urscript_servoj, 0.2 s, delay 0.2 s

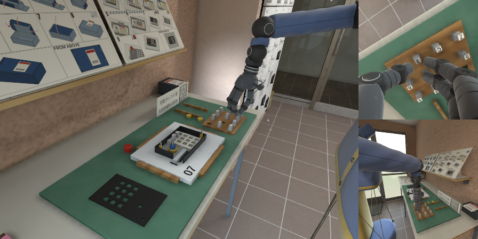R joints 111 86 -122 128 -73 -6 73, 513 -509 74, 10 9 -99, 54 83 13, 17, tips 0 -20 177, 15 19 178, -15 18 178. Torso joints 713. Base. Camera 289 493 522, 41 -79 -46, -87 -49 6
servoj([1.9402, 1.5001, -2.1276, 2.2314, -1.2759, -0.1014, 1.2780])
rq_move(227)
set_thumb([0.000, -0.020, 0.177])
set_index([0.015, 0.019, 0.178])
set_middle([-0.015, 0.018, 0.178])
set_torso([0.713])
set_base([0.000, 0.000, 0.0000])

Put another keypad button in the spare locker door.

servoj([1.9296, 1.4993, -2.1309, 2.2302, -1.2643, -0.1113, 1.2760])
rq_move(231)
set_thumb([0.000, -0.018, 0.177])
set_index([0.015, 0.017, 0.178])
set_middle([-0.015, 0.017, 0.178])
